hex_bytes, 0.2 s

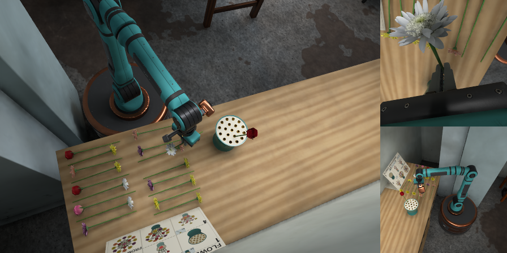R 88 984 320, 6 99 -9, -71 11 70, 4. Base. Camera 1968, 10 92 37, 99 -11 0

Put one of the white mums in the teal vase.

66471A5ED7D19F361EF1F800800800
